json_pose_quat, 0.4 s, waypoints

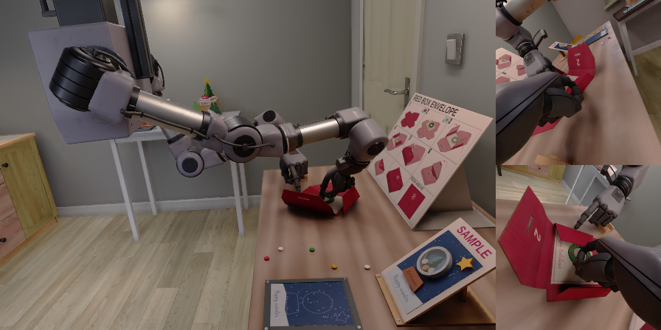R 594 -60 16, 0 -8 -100, -35 93 -7, 0, tips 33 78 95, 26 110 122, 5 40 64, -11 38 58, -27 36 55. L 489 97 11, 0 -22 -98, -30 93 -21, 0, tips 33 -78 94, 27 -111 121, 5 -40 64, -11 -37 59, -27 -36 55. Base. Camera 315 -911 456, 3 94 -33, 99 -7 -10
{"right": {"position": [0.594, -0.060, 0.016], "rotation": [0.010, 0.179, -0.983, 0.039], "gripper": 0.000, "thumb": [0.033, 0.078, 0.095], "index": [0.026, 0.110, 0.122], "middle": [0.005, 0.040, 0.064], "ring": [-0.011, 0.038, 0.058], "little": [-0.027, 0.036, 0.055]}, "left": {"position": [0.489, 0.097, 0.011], "rotation": [0.016, 0.152, -0.982, 0.108], "gripper": 0.000, "thumb": [0.033, -0.078, 0.094], "index": [0.027, -0.111, 0.121], "middle": [0.005, -0.040, 0.064], "ring": [-0.011, -0.037, 0.059], "little": [-0.027, -0.036, 0.055]}, "base": [0.000, 0.000, 0.000]}

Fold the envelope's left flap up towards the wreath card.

{"right": {"position": [0.588, -0.061, 0.001], "rotation": [0.007, 0.179, -0.982, 0.065], "index": [0.025, 0.100, 0.124]}, "left": {"position": [0.486, 0.097, 0.009], "rotation": [0.017, 0.152, -0.982, 0.107], "index": [0.026, -0.111, 0.121], "middle": [0.005, -0.041, 0.064], "little": [-0.027, -0.037, 0.055]}}
